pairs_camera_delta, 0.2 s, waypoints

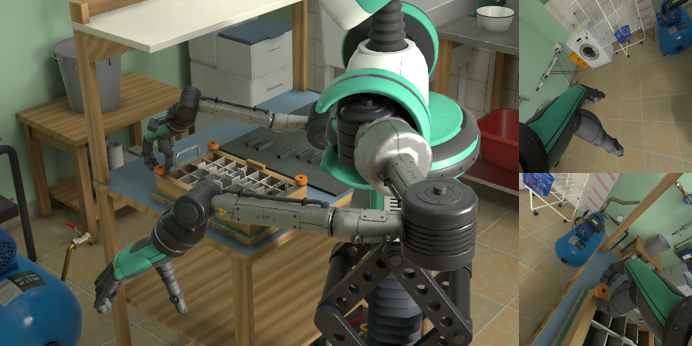R -250 -15 2060, 2 89 46, -77 -28 58, 31, tips 15 24 124, 24 70 125, 6 69 125, -10 42 59, -22 41 53. L -178 200 1270, 3 88 47, 98 8 -20, 96, tips 15 12 123, 21 -106 124, 4 -106 125, -13 -107 122, -28 -104 102. Base. Camera 1833, -3 -88 -47

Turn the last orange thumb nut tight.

R: position x=+0 y=+0 z=+1 rotation rx=+0.2 ry=+0.1 rz=-0.2 grip=-9 thumb thumb_x=+0 thumb_y=+5 thumb_z=+0 index index_x=-1 index_y=-5 index_z=+0 middle middle_x=+0 middle_y=-4 middle_z=+0 ring ring_x=+1 ring_y=-1 ring_z=+7 little little_x=+1 little_y=-1 little_z=+6 | L: position x=+0 y=+0 z=+0 | base forward=+0 left=+0 turn_left=+0.0
